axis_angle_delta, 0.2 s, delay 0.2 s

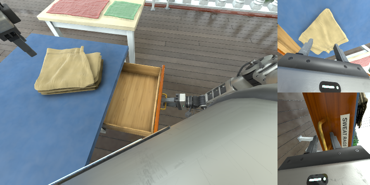R 309 -293 688, 54 74 -41, 24 32 91, 40. L 575 177 1052, 14 -1 -99, 94 32 13, 70. Base. Head -25 60. Camera 100 -28 1324, 45 -21 -87, -42 -91 0

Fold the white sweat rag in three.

right position: -0.9 -1.2 0.5; rotation: -0.42 0.90 -0.11 0.1
left position: 0.0 0.0 0.0
base: 0.0 0.0 0.0
head: 0.1 -0.1
